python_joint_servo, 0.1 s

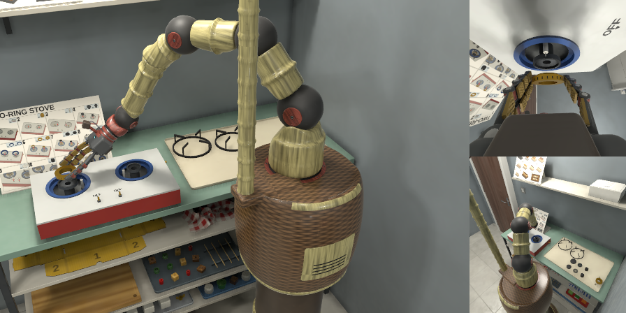R joints -40 38 48 62 102 39 40, 514 623 142, 1 80 -59, -100 1 1, 72. Torso joints 408. Base. Camera -943 639 1079, 76 -34 -55, -40 -92 1
arm.servo_j([-0.691, 0.664, 0.840, 1.076, 1.773, 0.681, 0.705])
arm.gripper.move(0.072)
torso.move(0.408)
base.move(0.000, 0.000, 0.000)

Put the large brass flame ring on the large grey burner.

arm.servo_j([-0.692, 0.686, 0.857, 1.050, 1.817, 0.693, 0.667])
arm.gripper.move(0.060)
